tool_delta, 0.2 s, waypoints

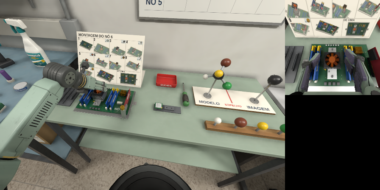R -238 427 477, 10 77 63, 99 0 -16, 73. Base. Head 9 46. Camera 530, 0 72 70, 100 0 0

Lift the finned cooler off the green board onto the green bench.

R498500504500500500500 B500500500
